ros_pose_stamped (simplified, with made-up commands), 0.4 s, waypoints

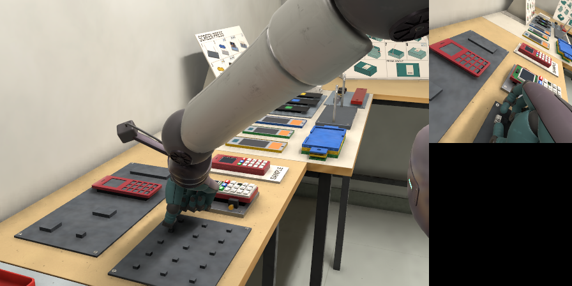R 522 48 2, 26 3 -97, 11 -99 0, 8, tips 18 30 106, 18 63 108, 6 43 68, -10 40 60, -22 40 54. Base. Camera 195 695 385, 35 -88 -31, -93 -37 1
pose: {position: {x: 0.5222, y: 0.0479, z: 0.0018}, orientation: {x: -0.990, y: -0.053, z: -0.130, w: 0.007}}
gripper: {position: 0.0079}
thumb: {thumb_x: 0.0176, thumb_y: 0.0301, thumb_z: 0.1064}
index: {index_x: 0.0177, index_y: 0.0626, index_z: 0.1080}
middle: {middle_x: 0.0065, middle_y: 0.0435, middle_z: 0.0679}
ring: {ring_x: -0.0095, ring_y: 0.0404, ring_z: 0.0600}
little: {little_x: -0.0221, little_y: 0.0405, little_z: 0.0537}
base: {forward: 0.0000, left: 0.0000, turn_left: 0.000}

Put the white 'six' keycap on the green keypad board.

pose: {position: {x: 0.5223, y: 0.0478, z: 0.0059}, orientation: {x: -0.991, y: -0.053, z: -0.124, w: 0.010}}
gripper: {position: 0.0076}
thumb: {thumb_x: 0.0177, thumb_y: 0.0305, thumb_z: 0.1064}
index: {index_x: 0.0174, index_y: 0.0632, index_z: 0.1080}
middle: {middle_x: 0.0065, middle_y: 0.0430, middle_z: 0.0738}
ring: {ring_x: -0.0095, ring_y: 0.0403, ring_z: 0.0630}
little: {little_x: -0.0209, little_y: 0.0381, little_z: 0.0576}
